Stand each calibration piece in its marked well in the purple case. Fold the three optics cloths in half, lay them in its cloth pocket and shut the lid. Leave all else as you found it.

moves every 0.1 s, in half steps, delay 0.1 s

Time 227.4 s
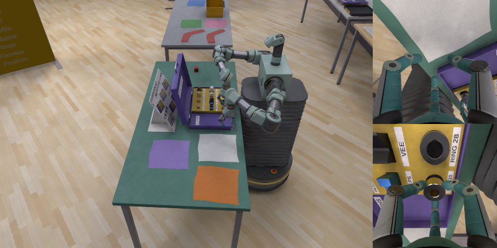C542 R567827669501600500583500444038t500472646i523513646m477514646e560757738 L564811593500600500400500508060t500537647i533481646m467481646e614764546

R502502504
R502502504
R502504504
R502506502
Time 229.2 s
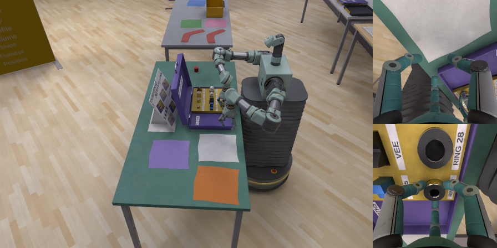C542 R567832670501600500583499444038t500472646i523513646m477514646e559761738 L564811593500600500400500508060t500537647i533481646m467481646e614764546

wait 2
Rt500508497i489494496m512493495
Rt500501500i500499500m501500500
Rt500499500i501501500m499501500
Rt500498500i502501500m498501500
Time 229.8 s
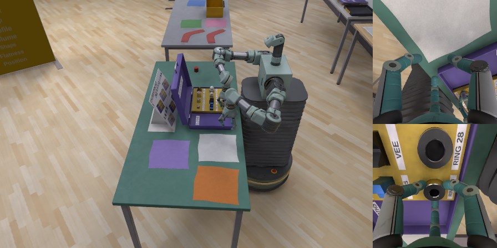C542 R567832669501600500583500444040t500471647i524514647m476514647e560760738 L564811593500600500400500508060t500537647i533481646m467481646e614764546

Rt500497500i503502500m497502500
Rt500493500i507504500m494503500
Rt500495500
Ri504502500
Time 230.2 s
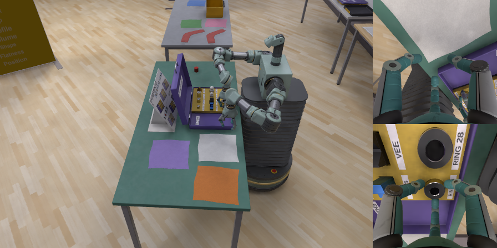C542 R567832670501600500583500444051t500466647i529517647m472517647e560760738 L564811593500600500400500508060t500537647i533481646m467481646e614764546

R502494502t500497500i503502500m496501500
R502476502t500497500i503502500m497501500
R502454504m497501500
R503430512
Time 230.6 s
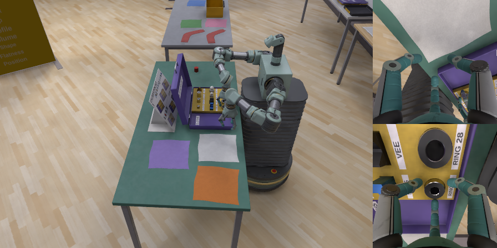C542 R567830670500600500583500444060t500462647i533519647m467519647e560758739 L564811593500600500400500508060t500537647i533481646m467481646e614764546

R504420528500502500500
R502436560500506500500
R502462588500510500500
R502482610500514500500
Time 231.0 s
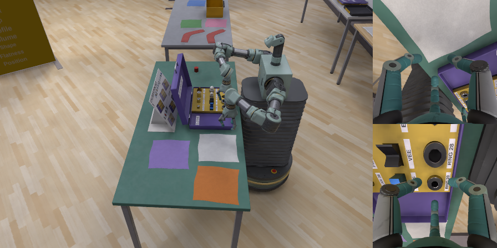C542 R567818676500600500582500442062t500462647i534520647m466519647e562750749 L564811593500600500400500508060t500537647i533481646m467481646e614764546

R502490618500514500500
R502492622500514500500
R502494620502514500500
R502494620502514500500
